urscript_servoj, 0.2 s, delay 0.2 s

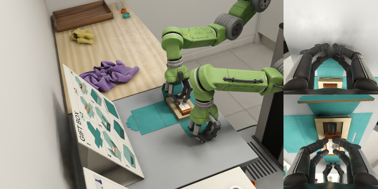R joints -16 -19 71 55 146 129 -27, 468 -33 51, 1 22 -98, -100 0 -1, 9, tips 18 -13 146, 18 12 146, -18 13 147, -18 -13 147. L joints -8 -19 58 68 124 138 -45, 459 157 15, 0 5 -100, 100 1 0, 8, tips 19 12 146, 18 -13 146, -18 -12 146, -18 13 146. Torso joints 687. Base. Camera 797 732 769, -17 -76 -63, -94 31 -12
servoj([-0.2755, -0.3378, 1.2438, 0.9651, 2.5484, 2.2529, -0.4794]) # right
rq_move(237) # right
set_thumb([0.018, -0.013, 0.146]) # right
set_index([0.018, 0.012, 0.146]) # right
set_middle([-0.018, 0.013, 0.147]) # right
set_ring([-0.018, -0.013, 0.147]) # right
servoj([-0.1421, -0.3252, 1.0200, 1.1821, 2.1659, 2.4131, -0.7896]) # left
rq_move(238) # left
set_thumb([0.019, 0.012, 0.146]) # left
set_index([0.018, -0.013, 0.146]) # left
set_middle([-0.018, -0.012, 0.146]) # left
set_ring([-0.018, 0.013, 0.146]) # left
set_torso([0.687])
set_base([0.000, 0.000, 0.0000])

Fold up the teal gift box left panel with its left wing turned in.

servoj([-0.2678, -0.3349, 1.2192, 0.9650, 2.5756, 2.2299, -0.4744]) # right
rq_move(217) # right
set_thumb([0.018, -0.016, 0.148]) # right
set_index([0.018, 0.017, 0.149]) # right
set_middle([-0.018, 0.014, 0.147]) # right
set_ring([-0.018, -0.014, 0.148]) # right
servoj([-0.1607, -0.3190, 1.0293, 1.1737, 2.1534, 2.4296, -0.7833]) # left
rq_move(234) # left
set_thumb([0.019, 0.014, 0.146]) # left
set_index([0.018, -0.013, 0.147]) # left
set_middle([-0.018, -0.014, 0.147]) # left
set_ring([-0.018, 0.014, 0.147]) # left
set_base([0.000, 0.000, 0.0005])
